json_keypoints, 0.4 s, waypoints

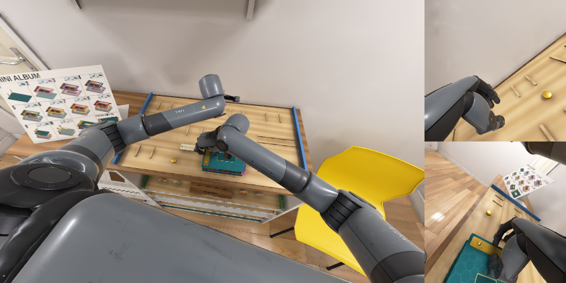R 429 150 51, 0 -3 -100, 0 100 -3, 7, tips 17 29 108, 25 58 110, 6 45 63, -14 42 56. L 639 166 115, 1 -1 -100, -98 -18 -1, 26, tips 17 -25 124, 25 -68 125, 6 -68 125, -13 -41 67. Base. Head 19 56. Camera 117 23 645, 53 18 -83, 32 -95 0
{"right": {"points": [429.3, 154.1, 170.9, 429.2, 137.0, 51.4, 429.1, 163.7, 50.5], "thumb": [17.2, 28.7, 108.2], "index": [25.0, 58.5, 109.7], "middle": [5.6, 45.1, 63.3], "ring": [-13.5, 42.4, 56.5]}, "left": {"points": [638.1, 167.0, 235.3, 616.5, 162.1, 115.2, 661.8, 170.2, 115.5], "thumb": [16.7, -25.5, 123.8], "index": [25.4, -67.8, 124.7], "middle": [5.6, -68.2, 124.6], "ring": [-13.1, -40.5, 66.6]}, "base": [0.0, 0.0, 0.000], "head": [0.324, 0.980]}

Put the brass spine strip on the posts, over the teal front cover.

{"right": {"points": [429.4, 154.1, 171.0, 429.3, 132.8, 51.6, 429.2, 167.8, 50.5], "thumb": [17.0, 21.7, 108.2], "index": [26.0, 68.1, 109.6], "middle": [5.6, 44.1, 68.3], "ring": [-13.5, 41.4, 60.5]}, "left": {"points": [638.0, 167.0, 235.3, 616.5, 162.1, 115.1, 661.8, 170.2, 115.5], "thumb": [16.7, -24.9, 123.9], "index": [25.5, -68.1, 125.2], "middle": [5.6, -68.4, 124.3], "ring": [-13.0, -40.6, 66.5]}, "head": [0.327, 0.979]}
